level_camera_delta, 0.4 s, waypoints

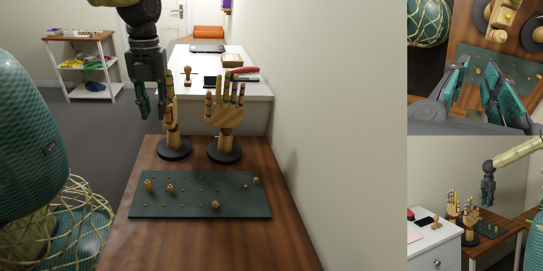R -123 265 480, 1 100 1, 100 -1 -3, 29. Base. Camera 506, 1 58 81, 100 -2 0

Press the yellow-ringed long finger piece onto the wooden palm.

R474629419500500500501 B500500500
